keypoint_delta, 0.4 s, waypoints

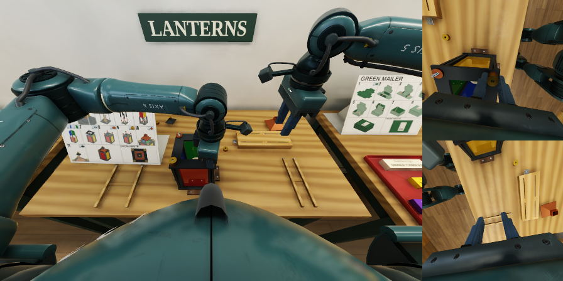R 200 267 291, 0 100 0, 0 0 100, 38. L 0 370 244, -1 100 1, -17 1 -99, 23. Base. Head 0 49. Camera 569, 0 75 66, 100 0 0

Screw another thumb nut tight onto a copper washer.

R500500500 L501499499489500533511500467 B500500500
